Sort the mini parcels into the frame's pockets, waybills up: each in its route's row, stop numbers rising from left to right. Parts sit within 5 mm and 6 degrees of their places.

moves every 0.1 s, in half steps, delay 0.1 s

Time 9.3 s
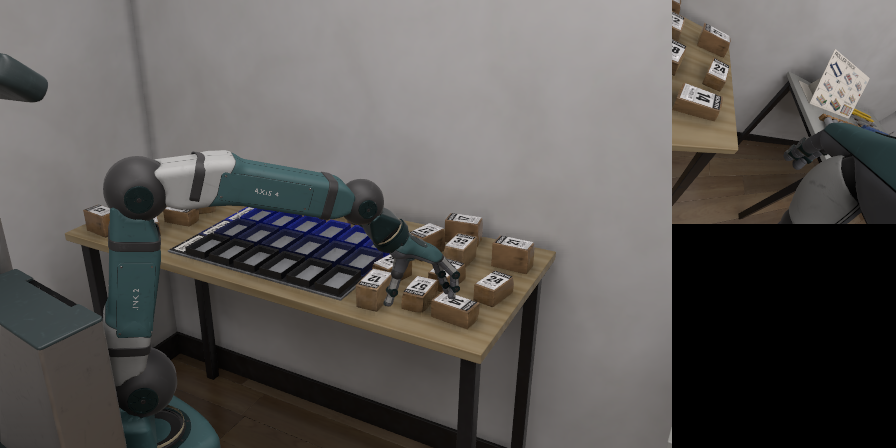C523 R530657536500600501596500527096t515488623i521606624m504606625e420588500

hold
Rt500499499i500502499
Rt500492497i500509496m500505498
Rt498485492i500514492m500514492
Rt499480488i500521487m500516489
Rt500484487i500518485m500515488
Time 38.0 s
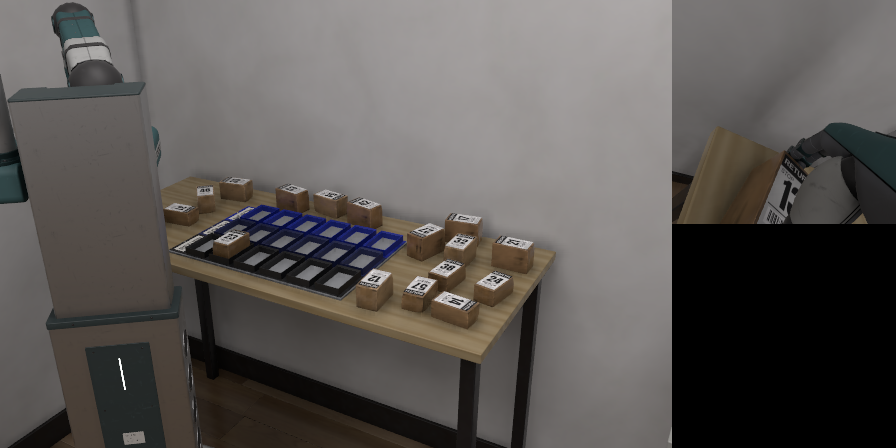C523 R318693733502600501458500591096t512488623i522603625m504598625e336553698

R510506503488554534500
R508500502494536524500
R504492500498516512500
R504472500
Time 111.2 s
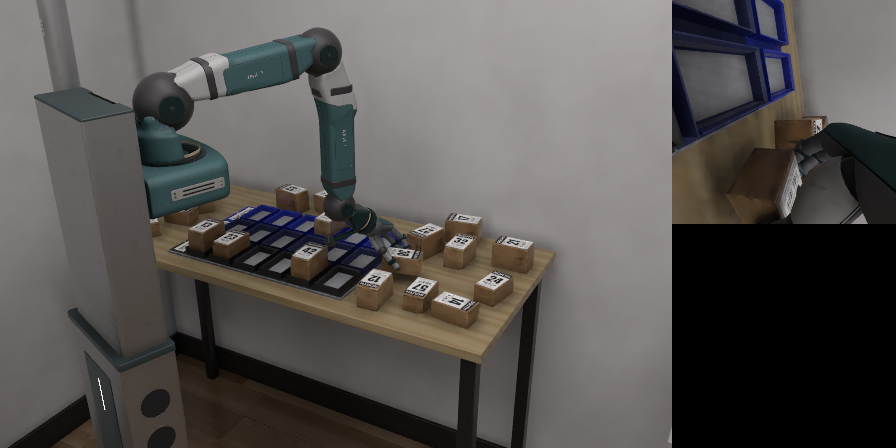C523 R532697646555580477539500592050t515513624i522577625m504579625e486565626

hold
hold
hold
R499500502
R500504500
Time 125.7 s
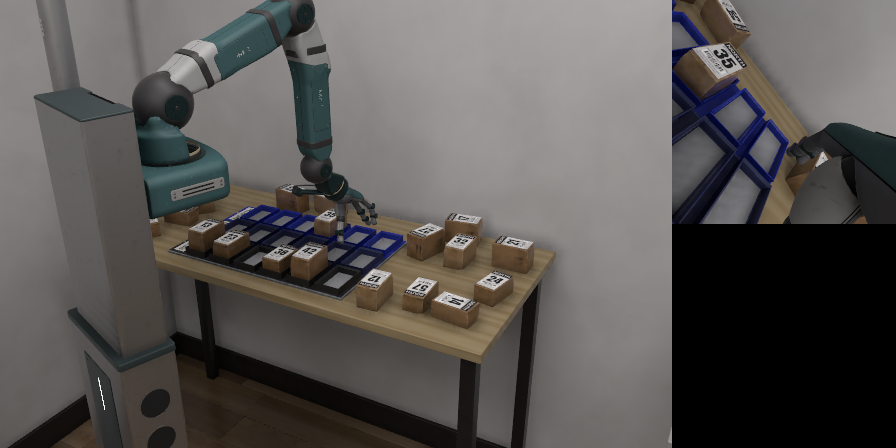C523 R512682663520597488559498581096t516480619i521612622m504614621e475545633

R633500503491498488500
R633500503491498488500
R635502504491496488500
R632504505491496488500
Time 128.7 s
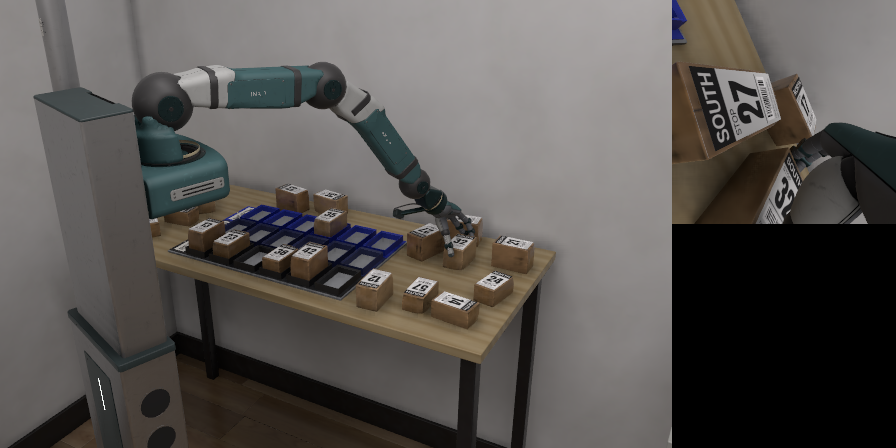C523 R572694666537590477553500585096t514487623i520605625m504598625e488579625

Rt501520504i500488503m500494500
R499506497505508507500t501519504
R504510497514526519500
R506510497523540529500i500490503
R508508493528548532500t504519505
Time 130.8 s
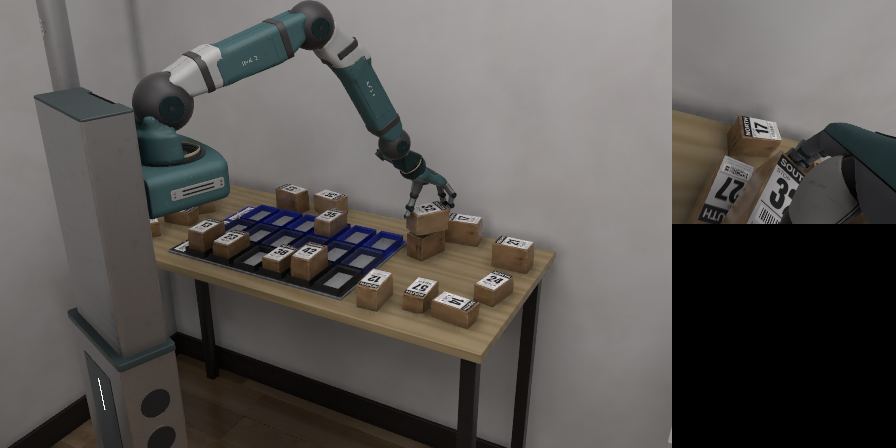C523 R544671671498600507591499542096t515487623i520602625m504596625e479544627

R363500534496476500500
R363500534496474500500
R363500534497474498500
R363500532498472499500
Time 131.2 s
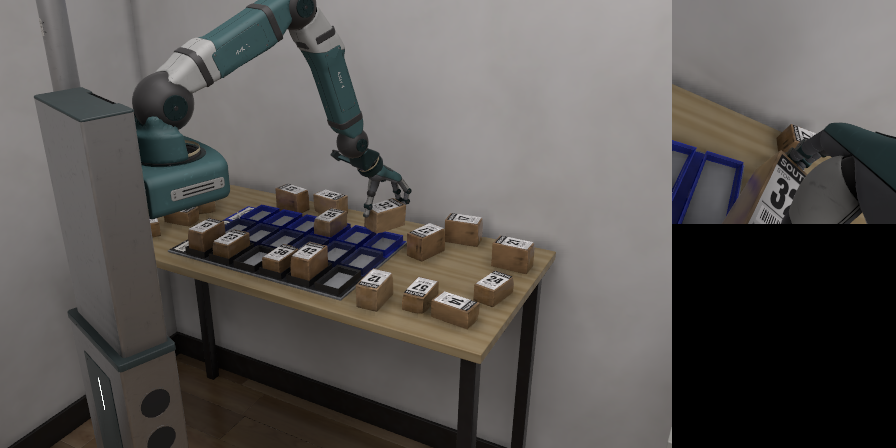C523 R517671676498600504582499558096t515487623i521602625m504596625e470537634

R362504531496470500500
R363508534496468500500
R365522533498470499500
R373540530498470499500
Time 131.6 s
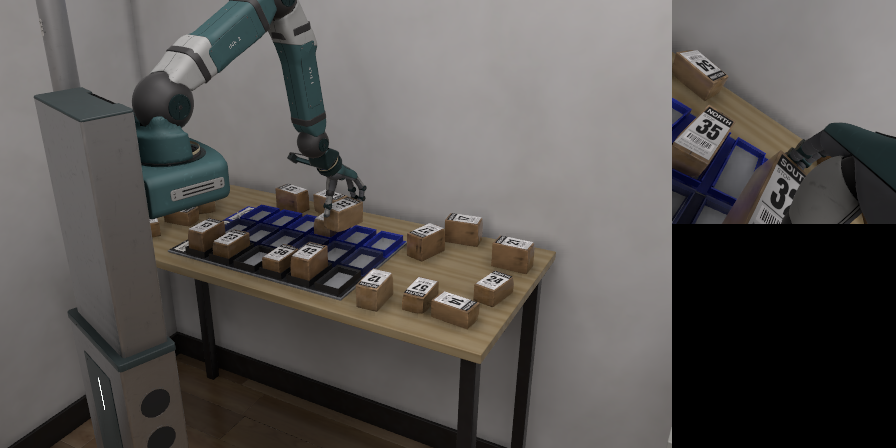C523 R490672682499600502568499574096t515487623i521602625m504596625e459535643

R398554523498474499500
R434560516500484500500
R467548509500492500500
R486526504t499519504m501495501
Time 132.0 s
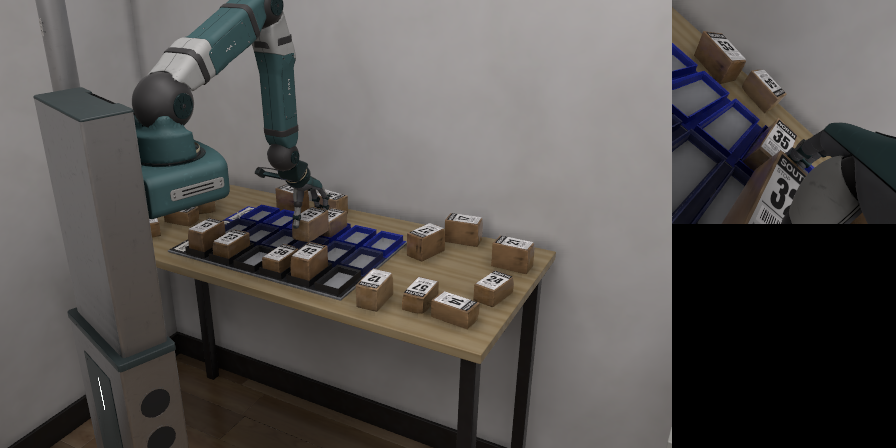C523 R473683685500600501556499583096t515487623i521602625m504596625e455544652

hold
hold
hold
R500504504499500502500
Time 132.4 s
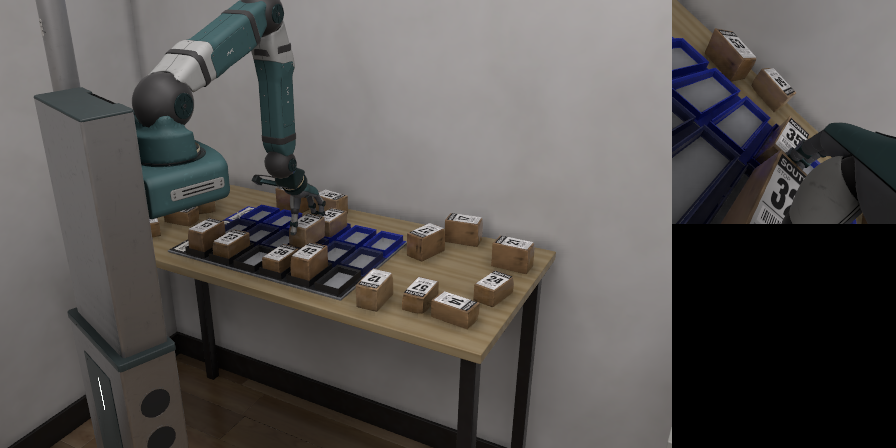C523 R472685686500600501555499584096t514488623i521602625m505597626e455545652

R501510507
R501518507499500502500
R501524503
R500528500t501518504i499493502
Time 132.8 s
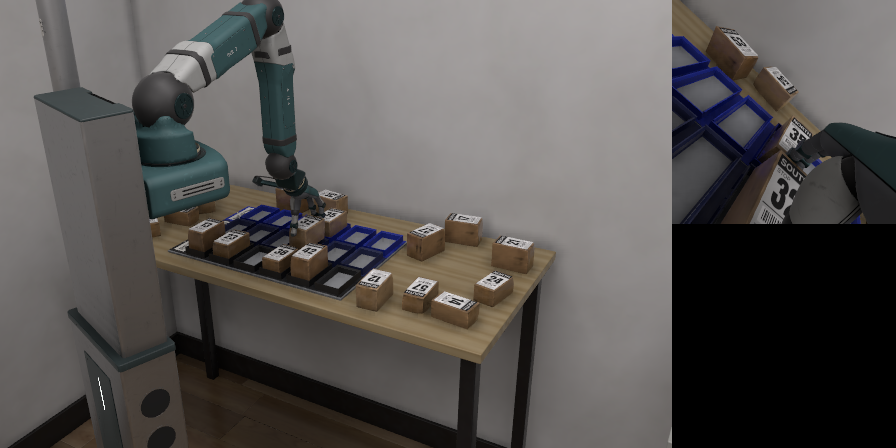C523 R472688687499600500555501583096t514488623i521602625m505597626e455548654

R501526498t501514504i499495502m500496500
R500516500t500504501i500499500m500499500
R502504501t500499499i500501500m500501500
Rt500498498i500502499m500502500
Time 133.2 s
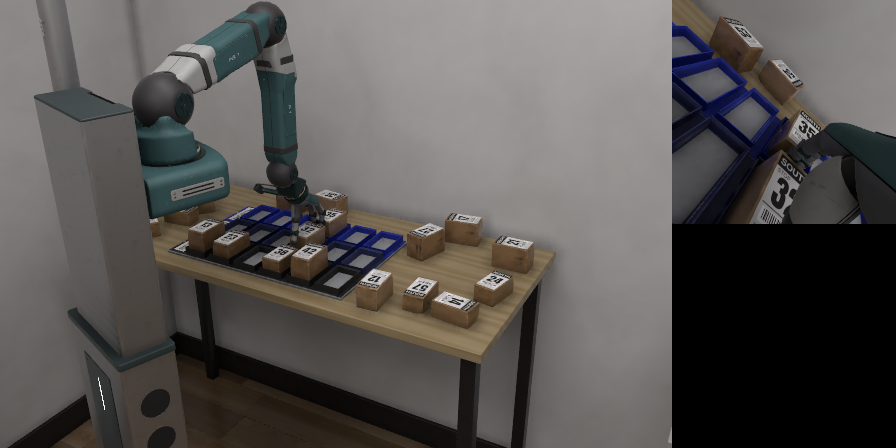C523 R472692687499600500555501583096t514486622i521603625m505597626e456551655

R501496498t500499499
hold
hold
R500500500t500502502i500505499
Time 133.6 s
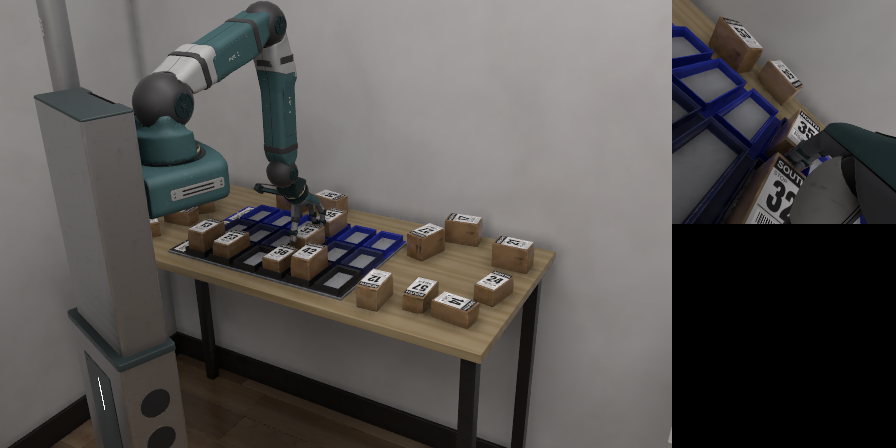C523 R472692687499600500555501583096t514485621i521601626m505599626e456551654

Rt500503502
R502496501m500502500
R507474499500502500500i500501500
R522452498500504500500t500499499i500504498m500509499
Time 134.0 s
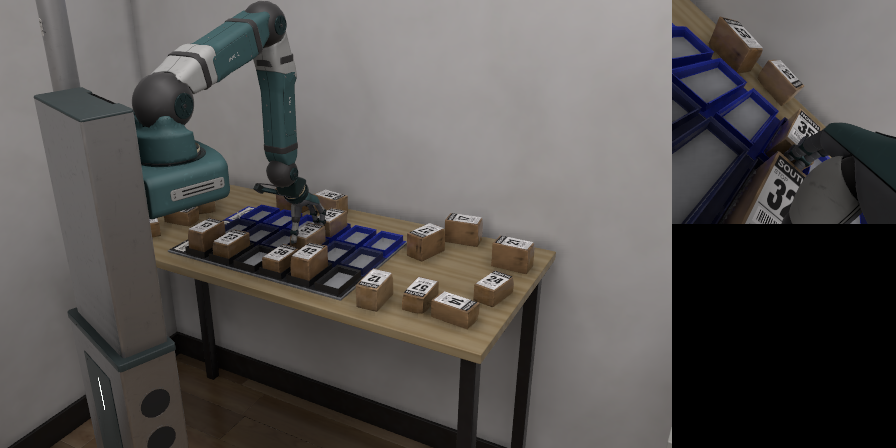C523 R472691687499600500555501583096t514487623i521605624m505600626e456549654

R563456494499508497500t501493496i500507496m500514495
R606472490497514496500
R633488487496516495500
R640494486496516495500t499498499
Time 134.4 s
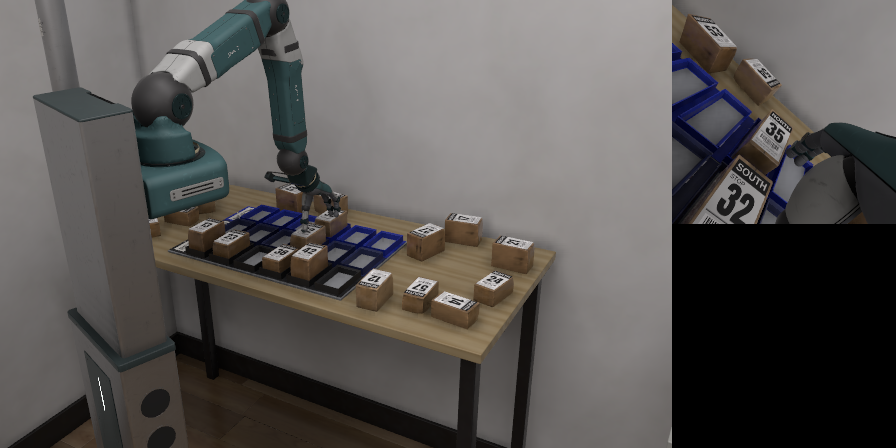C523 R487683686501600499561500579096t515481619i521612621m505613622e463544646

R638498485497514494500
R641498484497514494500
R641500484497512494500
R639502484496510495500t502500500
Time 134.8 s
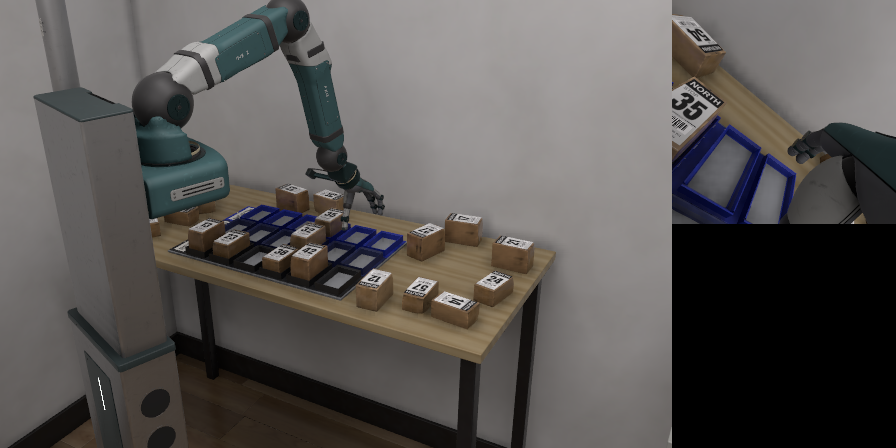C523 R516683684504600496569500572096t514480619i521613620m505614621e473549639

R638504485496508495500
R631506486497508494500t501500500
R608514487497506494500
R577520490
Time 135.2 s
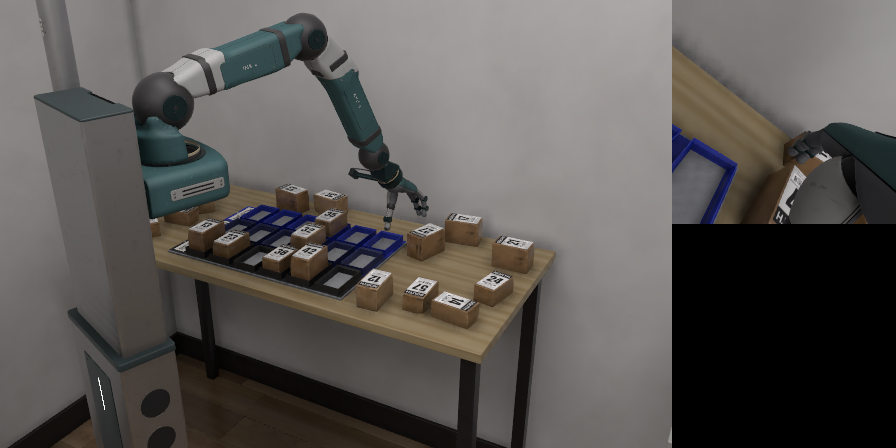C523 R543684681506600493574500568096t515480619i521613620m505614621e481560633

R540516495
R514506499
hold
hold
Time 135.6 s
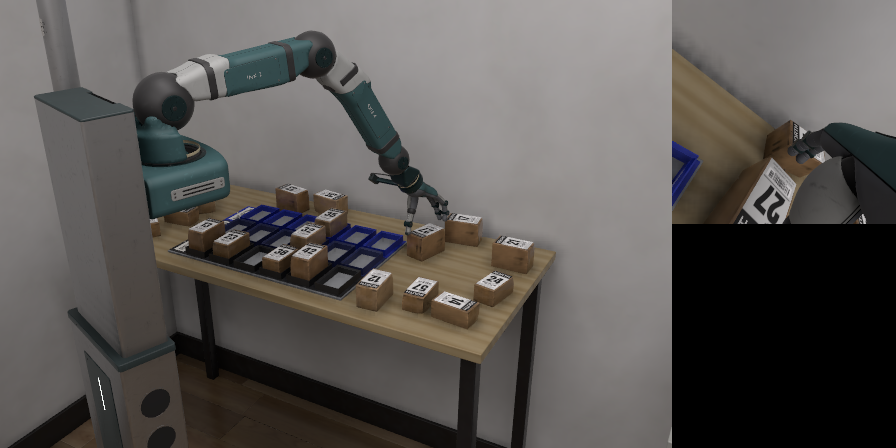C523 R551686680508599491574500567096t515480619i521613620m505614621e482564632

R499502497500500500500
R500504500
R500508500t500505503i500496503m499495503
R500512500
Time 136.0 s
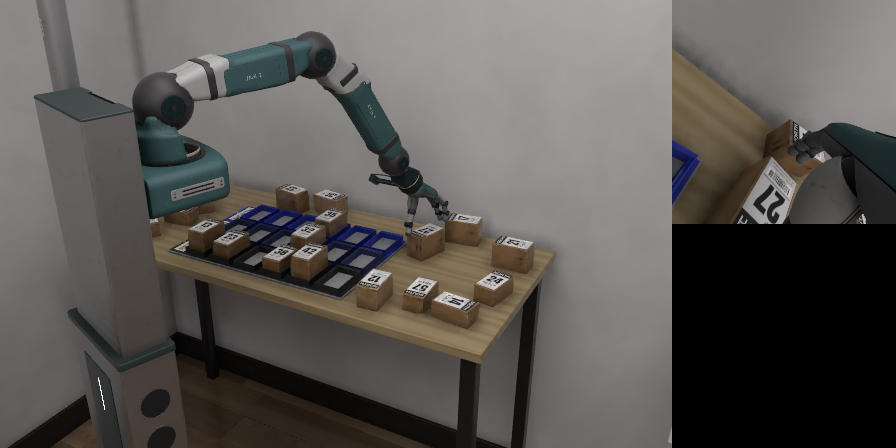C523 R551687680508599491574500567096t515481620i521612621m504613622e483565632

R498512499t500506503i500493504m500495503
R498512499t500507503i500492503m500495502
R500510500i500494502m500495501
R500512500t500504501m500495500
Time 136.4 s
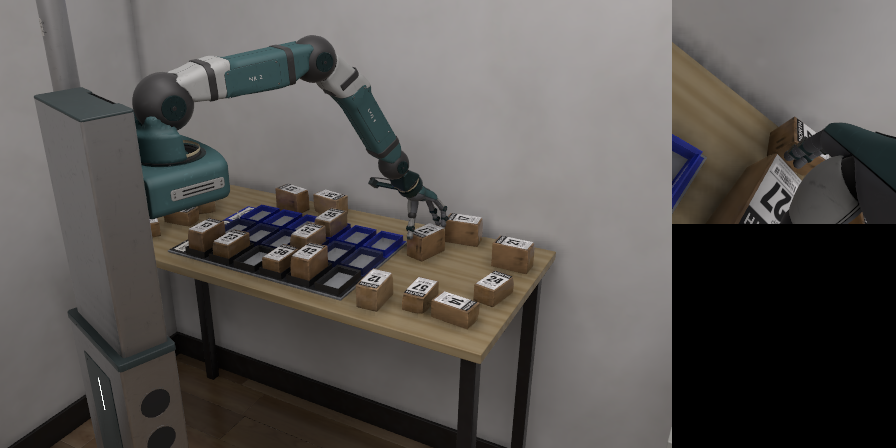C523 R551690680508599491574500567096t515489623i521604625m504606625e483567633

R500512500t500503501i500493501m500494501
R500512500t500501500i501498500m500494500
R500510500t500504500m500494500
R498508499t500502501m500499500
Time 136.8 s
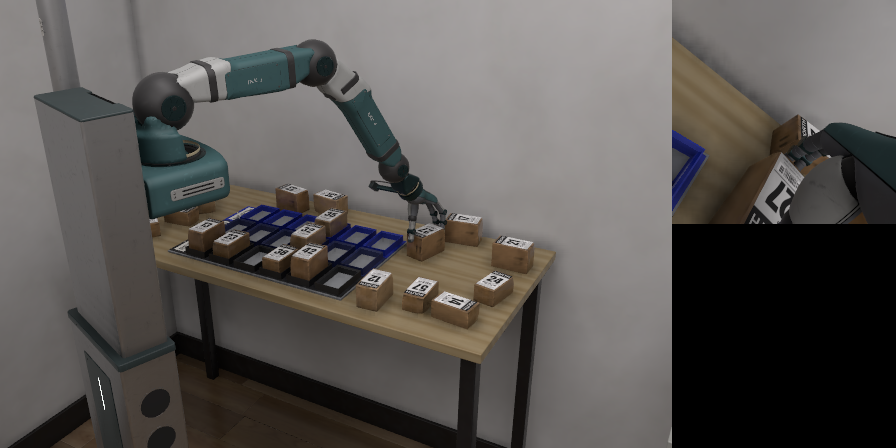C523 R551692680508599491574500567095t515491624i521602625m504600625e483569633

Rt500507502i500493502m500499501
Rt500513503i499489502m500496501
Rt501519503i499486502m500493500
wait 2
R503508499510516508500
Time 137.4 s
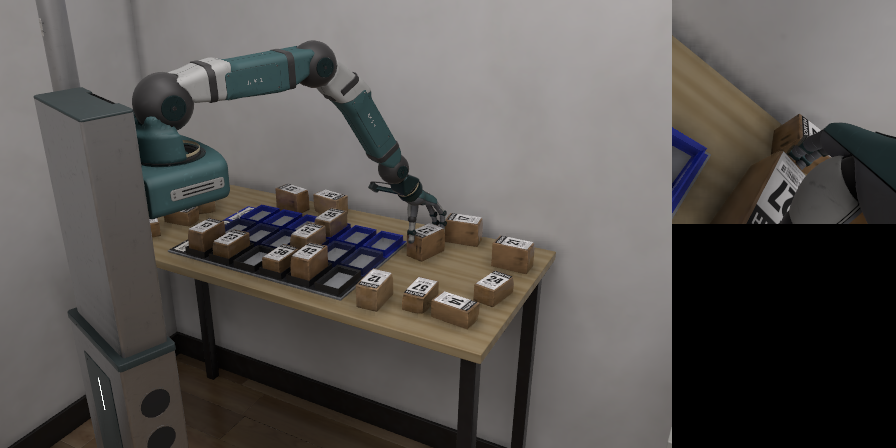C523 R551692680508599492574500567092t515493624i521600625m504600625e483570633

R504512497517532514500
R506512494524542518500
R505512491527544517500
R503512490528546516500t505517503
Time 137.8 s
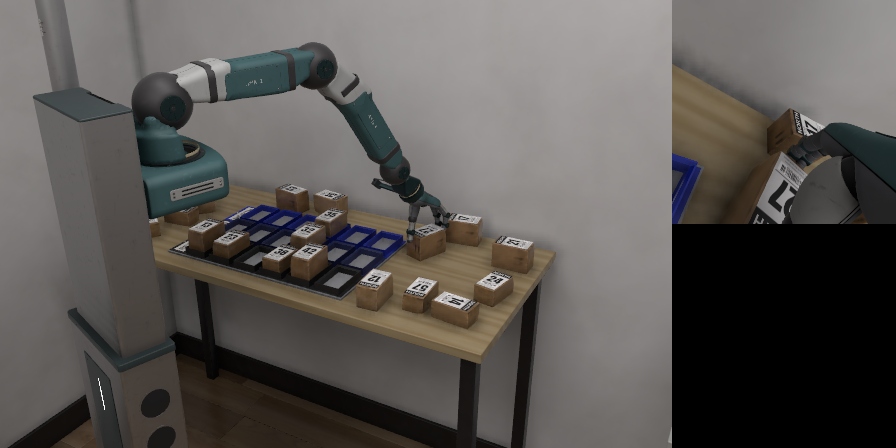C523 R551692680498600504587499549092t513493624i521599625m504600625e484571632

R500510491527540513500
R501504494518526508500
R500494496
R499468497502502501500
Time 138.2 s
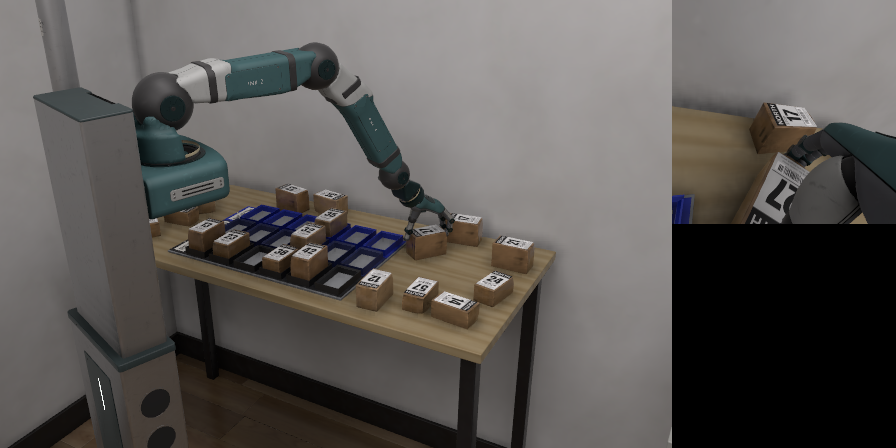C523 R551692680494598520596500529092t516493624i521599625m504600625e484570631

R495438502497496501500
R477408508484480500500
R457396512470460501500t499517503
R439408519460442503500
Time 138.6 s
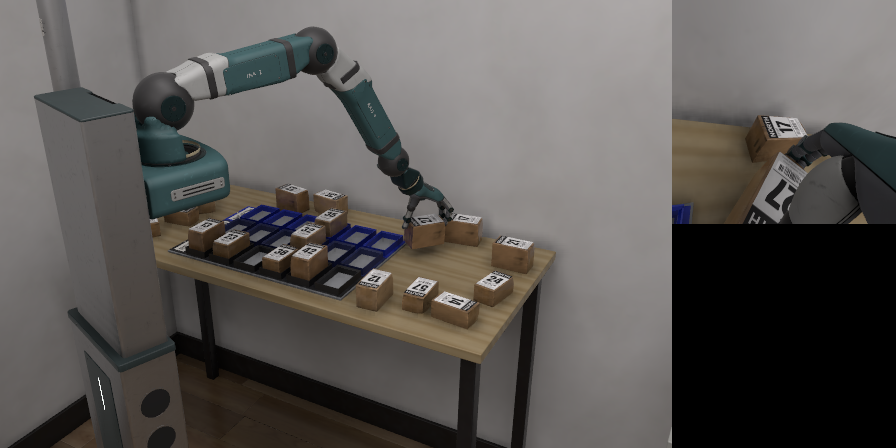C523 R548679680493599512593502537092t517493624i521599625m504600625e481554631

R428436522454432504500
R426460523454426504500
R423474524458422506500
R420486524459420507500
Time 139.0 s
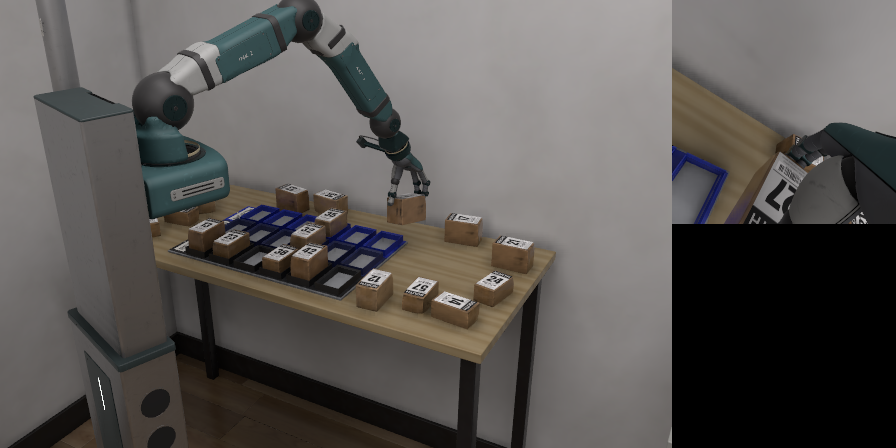C523 R534667683493597478565521573092t516492624i521600625m504600625e474544635

R419492522461418508500
R420496520465418510500
R421500518466418511500
R421502518470418513500
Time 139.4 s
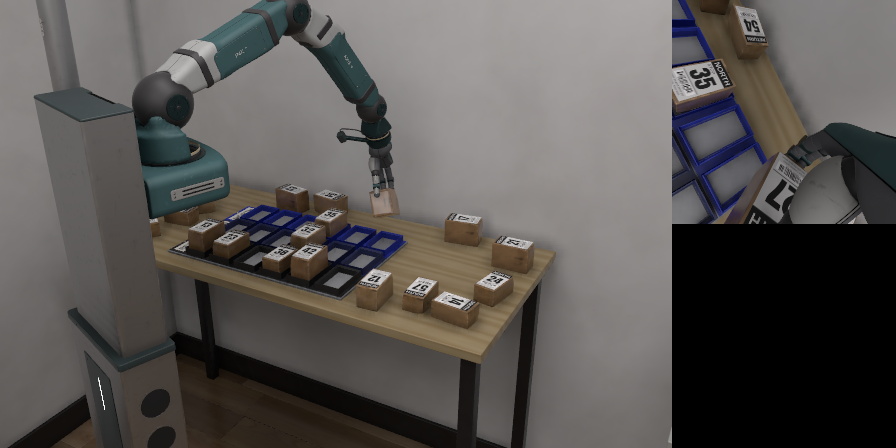C523 R519665686509588454516545588092t516492624i521600625m504600625e468543641

R422502516472416514500
R422500514473416515500
R422500514477416517500
R423500512478416520500t499517503m501494501
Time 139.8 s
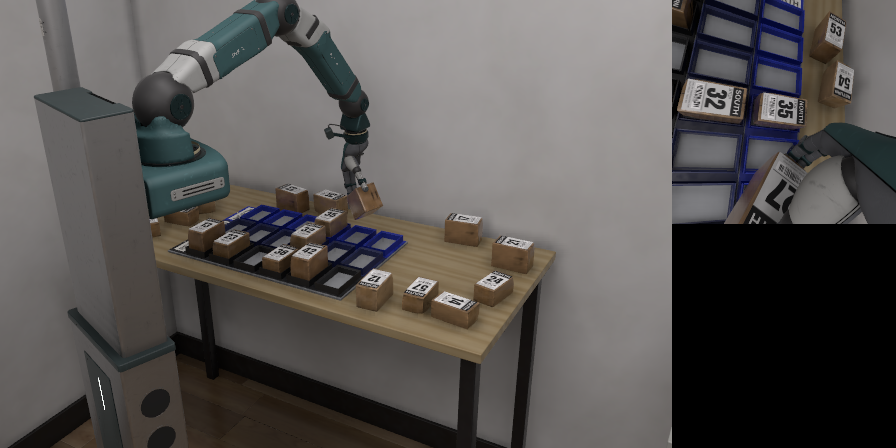C523 R504665688530580449462559571092t516492624i521600625m504600625e461544648

R423502510479416521500
R425500511480418523500
R426500509481418526500
R427500508482418529500
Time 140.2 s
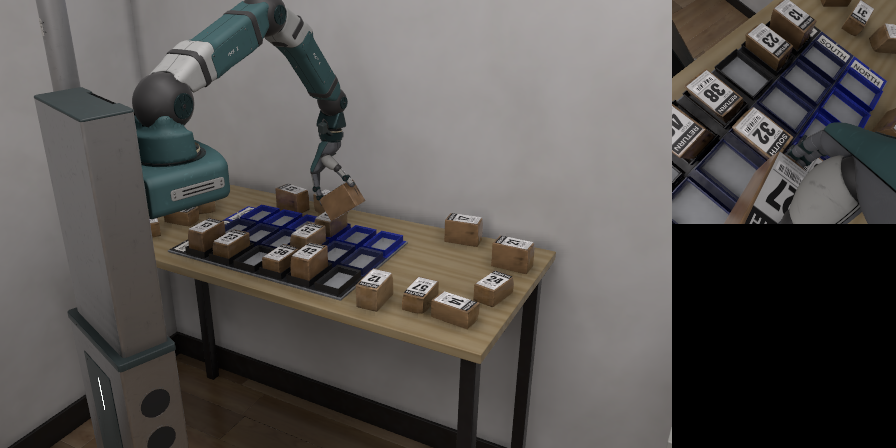C523 R489665691546580461423558527093t515492624i521600625m504600625e454546654

R429500509484420530500
R429502509484422532500
R431506510485422535500
R432514508486424538500
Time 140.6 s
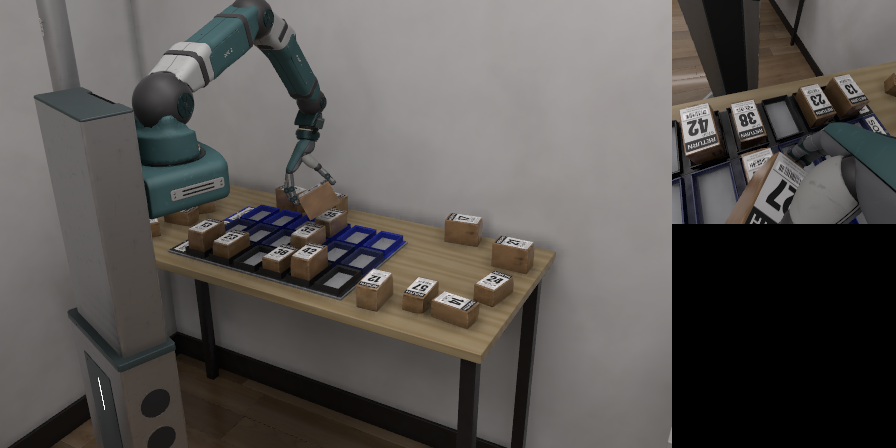C523 R474666693545586478412539472093t514492624i521600625m504600625e446550659

R432520511485426540500
R433538509486428542500
R437556511486432542500t502517503
R457566508490454531500
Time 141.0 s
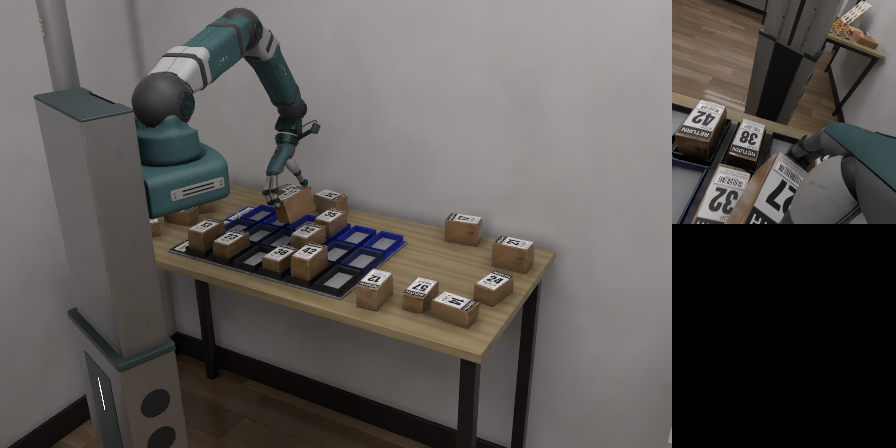C523 R459672696527596489433510426093t514492624i521600625m504600625e439561665

R477562504495474518500
R493538501
R498514499
R501500498500500500500
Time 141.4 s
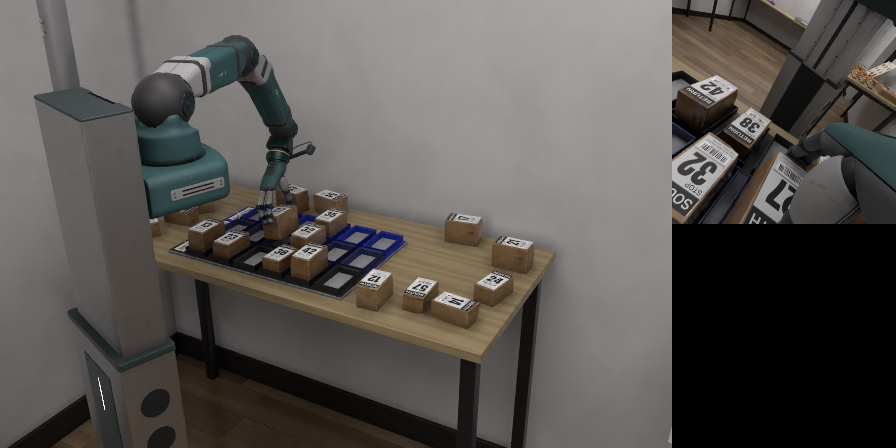C523 R454682697517598489446500416093t516492624i521600625m504600625e438571667

hold
hold
hold
hold
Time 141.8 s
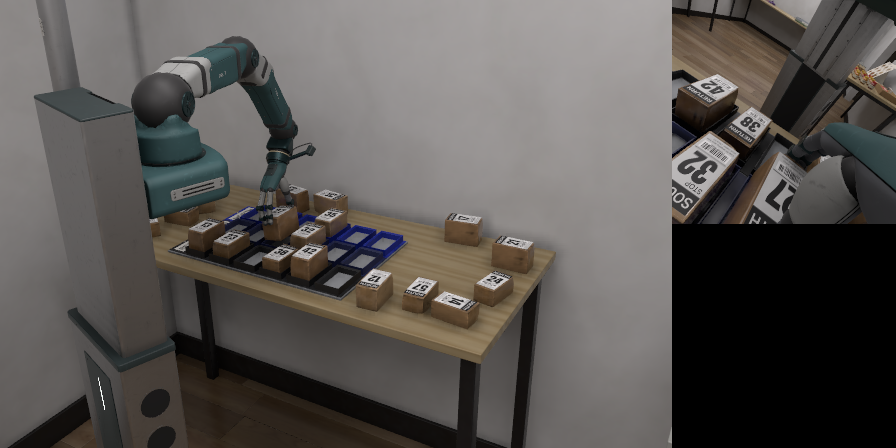C523 R454682697517598489446500416093t516492624i521600625m504600625e438571667

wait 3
R496504503499502497500
R494510506
R494518506499502497500
R498524503
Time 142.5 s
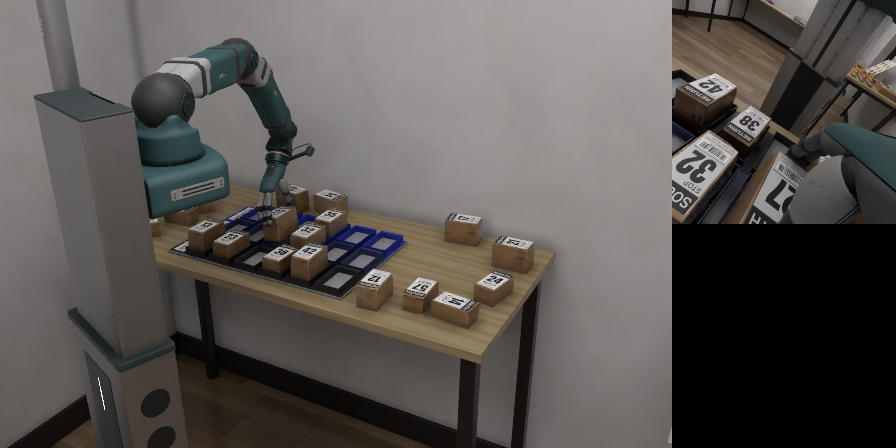C523 R453684698518598488445500416093t516492624i521600625m504600625e437574667

R500528500t500516502
R501526498
R504518497
R504510497
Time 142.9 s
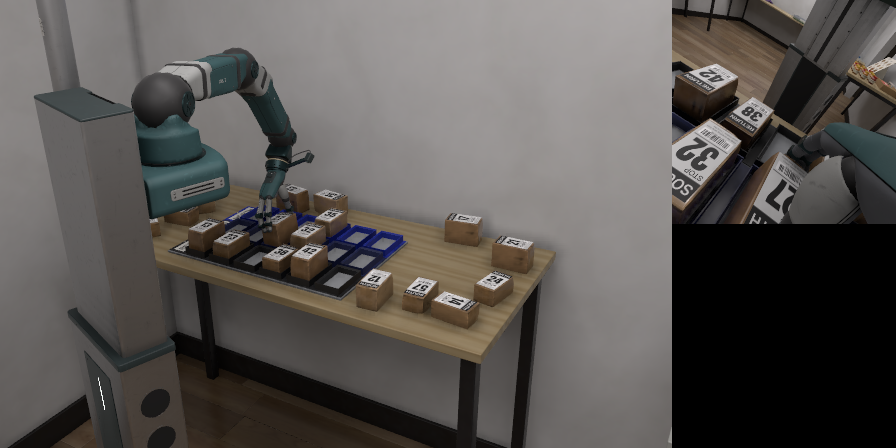C523 R453689698519597488445500417092t516493624i521599625m504600626e437579667

R506506497500502500500
R506506497t500511502i499491502m500495500
Rt500504501i499497501m500498500
R500500500t500499500i500501500m500501500
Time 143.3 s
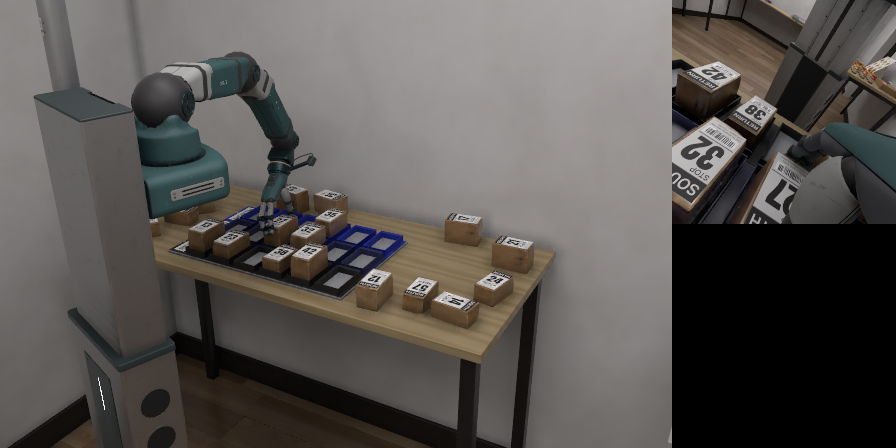C523 R454690697518598487444500417092t515493624i521600625m504600625e438580667

Rt500497500i500503500m500503500
R497498501t500496499i500503500m500505500
Rt500496498i500505498m500507499
Rt500497499i499504499m500503500
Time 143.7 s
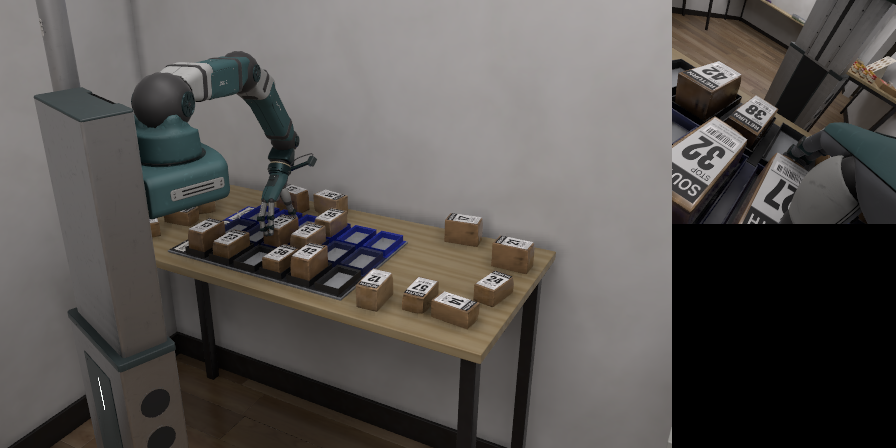C523 R454690697518598488444500417096t516488623i522605625m504605625e438579667

Rt500499500m500501500
Rt500501500
R503496499t500501500i500499500
R506472494502504497500
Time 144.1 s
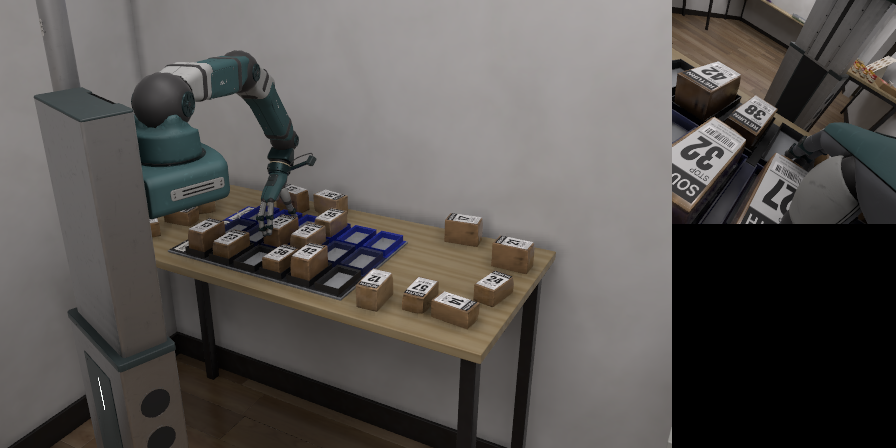C523 R454690697518598488444500417096t516487623i521608623m504607625e438579667

R513444484507512492500t500496498i500506496m500507496
R536430463513530480500t500493496
R557434438521548470500
R570452427527560464500
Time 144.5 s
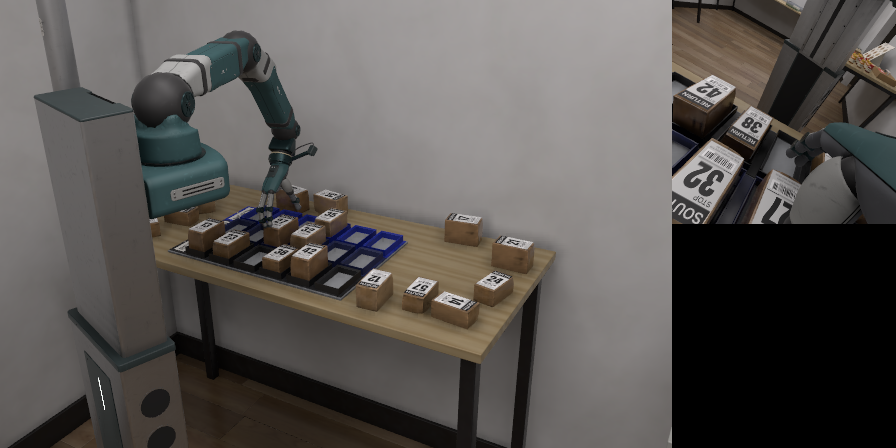C523 R459679692526596491433512427096t516483620i521612620m504613622e443557663

R571472425527566464500
R570488427526570466500
R569496429525570468500
R568498430525570471500
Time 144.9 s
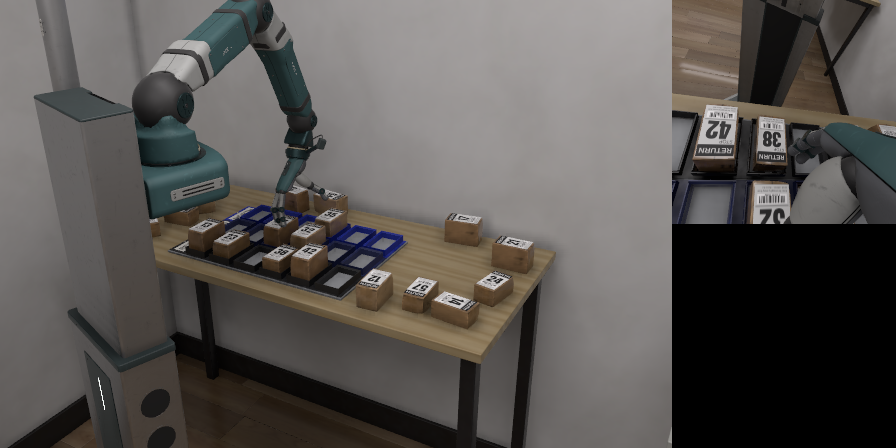C523 R475674677546588492415542469096t515481619i521613619m504614621e452540652

R568500430527570472500
R569500433527570472500
R568502435528570474500
R570502436528570474500
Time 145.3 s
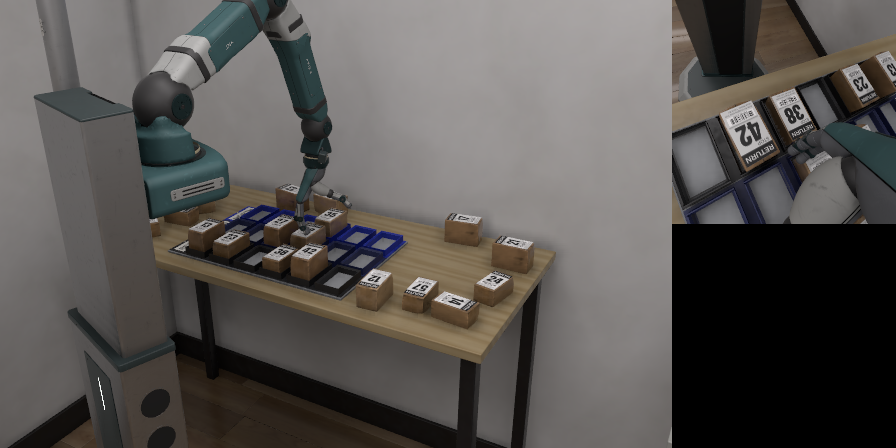C523 R490674662557580482423560522096t515481619i521613619m504614621e461533641

R571500434530570475500
R572500432531570476500
R574500433531570476500
R575500432533568477500
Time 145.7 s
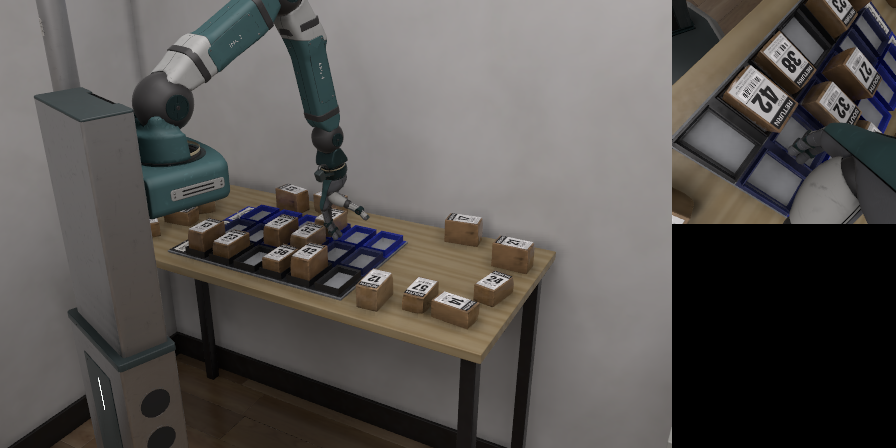C523 R505674648557576469457560567096t515481619i521613619m504614621e470532630

R575500430535568478500
R576502428536568476500
R577504426539566476500
R578514425540564474500
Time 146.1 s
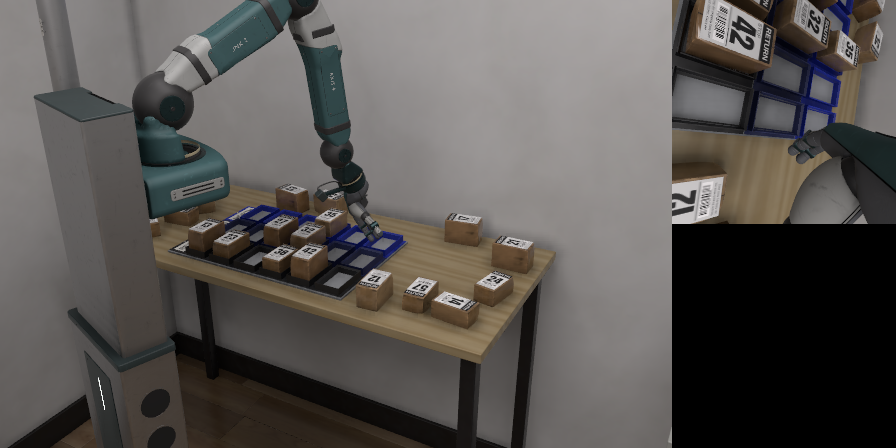C523 R520674634551576461505543590096t515481619i521613619m504614621e479534619

R579526423542562473500
R575552427541556472500
R566574434537548475500
R543580455525532484500
